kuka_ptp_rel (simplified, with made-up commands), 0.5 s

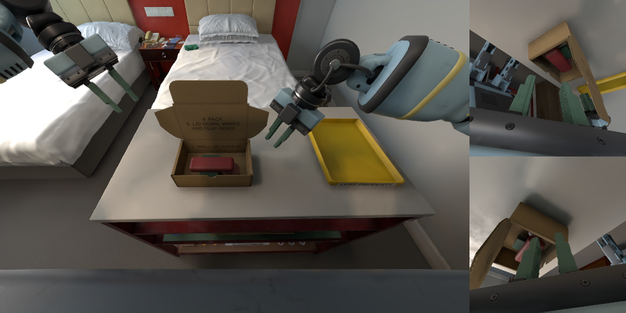R joints 121 39 -86 100 -74 77 -75, 511 -107 957, -5 37 -93, -71 -66 -23, 22. L joints 123 48 -75 75 123 -103 80, 540 261 1053, -23 -52 -83, 70 -67 22, 36. Torso joints 377. Base. Head 0 52. Camera 201 0 1272, 62 0 -78, 0 -100 0

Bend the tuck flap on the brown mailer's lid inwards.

R: PTP_REL {A1 -4.55, A2 5.80, A3 3.69, A4 -9.50, A5 13.42, A6 -6.19, A7 9.60}
L: PTP_REL {A1 -3.76, A2 1.24, A3 3.79, A4 -0.32, A5 11.32, A6 15.04, A7 25.31}
